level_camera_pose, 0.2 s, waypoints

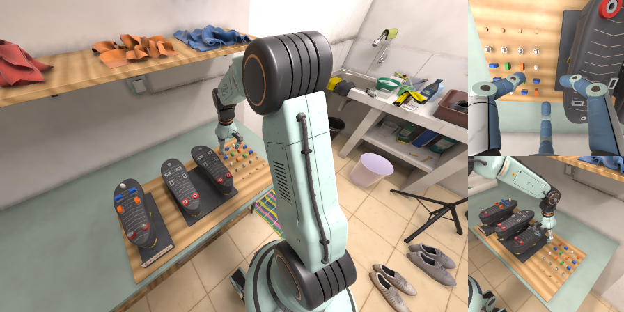R -34 530 524, 0 100 -1, -98 0 -18, 61, tips 0 -46 147, 30 17 147, -31 18 147. Base. Camera 714, 0 75 67, 100 0 0
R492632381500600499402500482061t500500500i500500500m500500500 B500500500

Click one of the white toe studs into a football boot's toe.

R494643387500600500401500483048t500512500i496498500m504497500
